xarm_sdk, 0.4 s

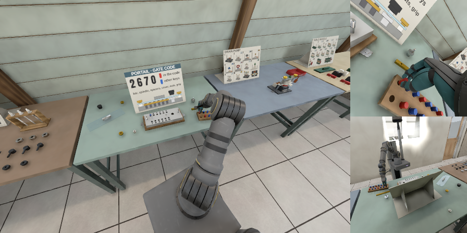R 479 -358 51, 0 0 -100, 89 -45 0, 6, tips 13 29 105, 20 48 106, 5 47 105. Base. Camera 9 118 688, 59 -33 -74, -49 -87 0
arm.set_servo_cartesian([479.1, -358.4, 51.4, -179.9, 0.2, 63.3])
arm.set_gripper_position(59)
arm.move_thumb(12.7, 29.4, 104.7)
arm.move_index(19.9, 47.9, 105.5)
arm.move_middle(5.4, 47.3, 105.4)
base.move(0.0, 0.0, 0.0)

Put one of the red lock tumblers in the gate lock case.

arm.set_servo_cartesian([505.1, -282.0, 97.7, -180.0, -0.2, 64.3])
arm.set_gripper_position(0)
arm.move_thumb(13.5, 37.6, 103.2)
arm.move_index(19.3, 43.5, 104.8)
arm.move_middle(5.4, 42.4, 104.0)
